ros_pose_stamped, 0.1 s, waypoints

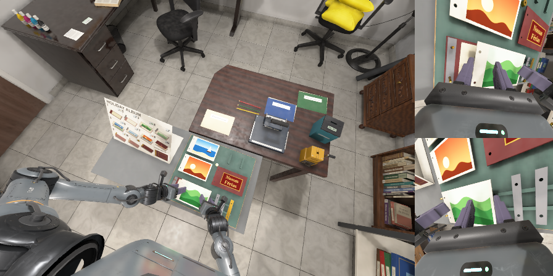R 208 28 73, 37 39 -84, -2 -90 -43, 45. L 212 180 72, 36 -41 -84, -1 -90 43, 45. Base. Camera 212 20 979, 34 13 -93, 35 -94 0
right_pose: {position: {x: 0.2077, y: 0.0277, z: 0.0726}, orientation: {x: -0.958, y: 0.049, z: -0.182, w: 0.214}}
right_gripper: {position: 0.0445}
left_pose: {position: {x: 0.2115, y: 0.1798, z: 0.0721}, orientation: {x: 0.958, y: 0.034, z: 0.179, w: 0.220}}
left_gripper: {position: 0.0447}
base: {forward: 0.0000, left: 0.0000, turn_left: 0.000}

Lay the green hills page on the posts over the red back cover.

right_pose: {position: {x: 0.2083, y: 0.0290, z: 0.0728}, orientation: {x: -0.956, y: 0.050, z: -0.184, w: 0.222}}
right_gripper: {position: 0.0438}
left_pose: {position: {x: 0.2113, y: 0.1772, z: 0.0725}, orientation: {x: 0.958, y: 0.032, z: 0.181, w: 0.221}}
left_gripper: {position: 0.0439}
base: {forward: 0.0003, left: 0.0000, turn_left: 0.000}
